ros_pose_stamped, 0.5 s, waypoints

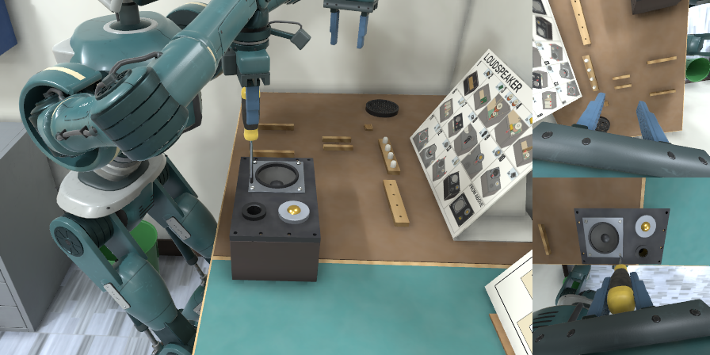R 307 -63 287, 0 0 -100, 55 -83 -1, 29. L 386 313 310, 1 -1 -100, -100 6 -1, 52. Base. Camera 610 -732 656, -31 76 -57, 93 38 0
right_pose: {position: {x: 0.3073, y: -0.0628, z: 0.2871}, orientation: {x: -0.957, y: -0.290, z: 0.002, w: 0.003}}
right_gripper: {position: 0.0294}
left_pose: {position: {x: 0.3856, y: 0.3133, z: 0.3100}, orientation: {x: -0.685, y: 0.729, z: -0.007, w: 0.001}}
left_gripper: {position: 0.0519}
base: {forward: 0.0000, left: 0.0000, turn_left: 0.000}

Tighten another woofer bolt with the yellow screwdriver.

right_pose: {position: {x: 0.3066, y: -0.0616, z: 0.2832}, orientation: {x: -0.957, y: -0.289, z: 0.002, w: 0.003}}
right_gripper: {position: 0.0000}
left_pose: {position: {x: 0.3857, y: 0.3134, z: 0.3097}, orientation: {x: -0.685, y: 0.729, z: -0.007, w: 0.001}}
base: {forward: -0.0001, left: 0.0006, turn_left: 0.000}
